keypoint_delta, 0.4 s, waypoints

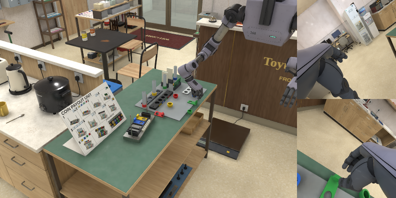R 329 1038 1662, 1 100 0, 83 0 -55, 23, tips 15 28 125, 22 66 125, 5 66 125, -11 40 66, -27 38 60. L 679 749 1127, -24 94 -23, 59 33 74, 96, tips 15 12 123, 26 -105 124, 5 -106 125, -16 -106 122, -40 -102 103. Base. Camera 1116, -1 53 84, 100 3 0

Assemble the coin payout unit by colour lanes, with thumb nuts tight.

R500541500499501500499501500t500500500i500501499r500500500l500500500 L500500500 B500500500
